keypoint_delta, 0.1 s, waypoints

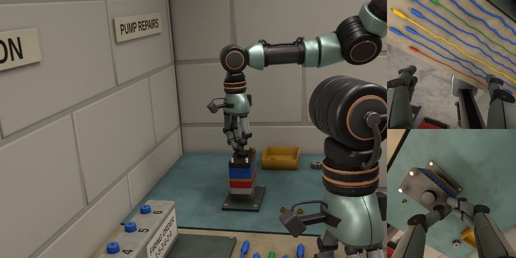R 92 380 1206, 0 100 0, -48 0 88, 0, tips 0 -9 145, 12 0 143, -12 7 146. L 159 358 485, 0 100 0, -18 0 98, 126, tips 0 75 145, 12 -74 147, -12 -74 147. Base. Camera 521, -2 26 97, 100 8 0

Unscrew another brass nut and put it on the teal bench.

R499500503510501503489501496t500516492i500496499m500488494 L500500501 B499500500
